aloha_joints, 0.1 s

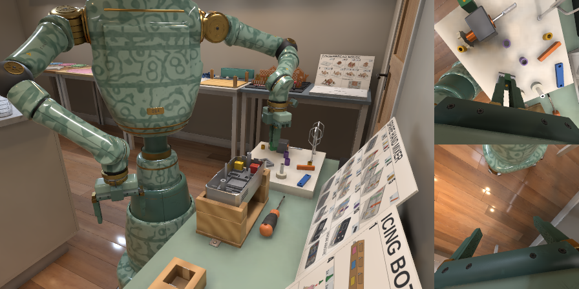R joints 71 25 -119 88 -131 62 -120, 386 -140 774, 0 0 -100, 0 100 0, 110. L joints -2 76 -22 122 89 -89 -21, 296 394 910, 0 -1 -100, 100 9 0, 11. Torso joints 412. Base. Camera 1118 -67 1283, -88 27 -38, 29 96 0
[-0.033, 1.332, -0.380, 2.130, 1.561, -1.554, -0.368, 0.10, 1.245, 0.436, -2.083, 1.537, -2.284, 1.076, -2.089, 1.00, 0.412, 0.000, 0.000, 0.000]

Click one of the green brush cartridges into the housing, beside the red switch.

[0.248, 1.159, -0.487, 2.104, 1.678, -1.868, -0.374, 0.00, 1.245, 0.436, -2.083, 1.537, -2.283, 1.075, -2.090, 1.00, 0.412, 0.000, 0.000, 0.000]
